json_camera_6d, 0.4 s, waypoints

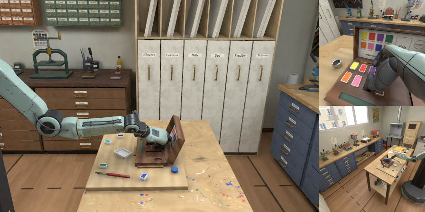R -6 197 1380, -2 59 81, 100 0 3, 18, tips 23 31 129, 23 81 131, 8 53 80, -13 50 71. Base. Camera 713, 1 -94 -35
{"arm": {"position": [-0.006, 0.197, 1.380], "rotation": [-0.019, -0.811, 0.585, 1.000, -0.004, 0.027], "gripper": 0.018, "thumb": [0.023, 0.031, 0.129], "index": [0.023, 0.081, 0.131], "middle": [0.008, 0.053, 0.080], "ring": [-0.013, 0.050, 0.071]}, "base": [0.000, 0.000, 0.000]}

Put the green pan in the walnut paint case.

{"arm": {"position": [-0.008, 0.191, 1.376], "rotation": [-0.019, -0.811, 0.585, 1.000, -0.004, 0.027], "gripper": 0.017, "thumb": [0.023, 0.031, 0.129], "index": [0.023, 0.081, 0.130], "middle": [0.008, 0.052, 0.089], "ring": [-0.013, 0.049, 0.079]}, "base": [0.000, 0.000, 0.000]}
